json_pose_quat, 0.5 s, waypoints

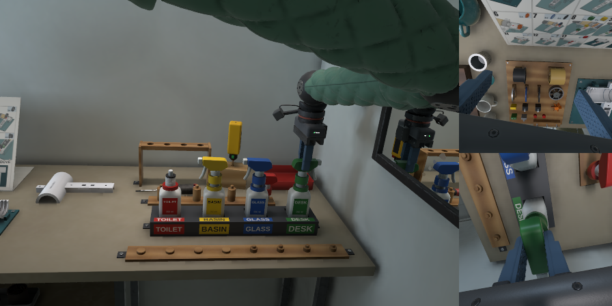R 736 -621 998, 0 0 -100, 98 22 0, 23. L 717 568 1107, 0 0 -100, 0 -100 0, 110. Base. Camera -257 -467 1383, 93 5 -35, 8 -99 7
{"right": {"position": [0.736, -0.621, 0.998], "rotation": [0.001, -0.624, -0.781, 0.001], "gripper": 0.023}, "left": {"position": [0.717, 0.568, 1.107], "rotation": [0.000, 1.000, 0.000, -0.001], "gripper": 0.110}, "base": [0.000, 0.000, 0.000]}

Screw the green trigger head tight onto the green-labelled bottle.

{"right": {"position": [0.737, -0.621, 0.998], "rotation": [0.001, -0.918, -0.396, 0.002], "gripper": 0.000}, "left": {"position": [0.716, 0.568, 1.108]}}
